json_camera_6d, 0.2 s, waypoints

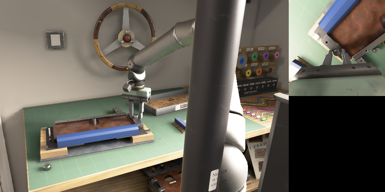R -35 81 1027, -2 95 33, -95 -12 29, 30. Base. Camera 1333, 2 -95 -32
{"arm": {"position": [-0.035, 0.081, 1.027], "rotation": [-0.313, 0.302, -0.900, -0.949, -0.124, 0.289], "gripper": 0.030}, "base": [0.000, 0.000, 0.000]}

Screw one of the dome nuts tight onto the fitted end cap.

{"arm": {"position": [-0.035, 0.081, 1.026], "rotation": [-0.621, 0.241, -0.746, -0.784, -0.220, 0.581], "gripper": 0.000}, "base": [0.000, -0.001, 0.000]}
